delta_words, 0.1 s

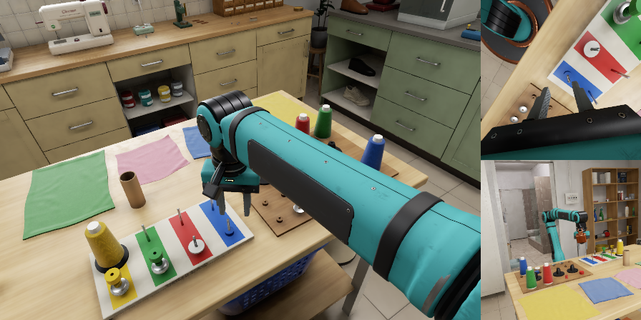R -39 476 424, -1 100 -1, -99 -1 12, 43. Camera 579, -3 63 78, 100 6 0

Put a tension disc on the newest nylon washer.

R right 66 down 10 away 29 tipright 1
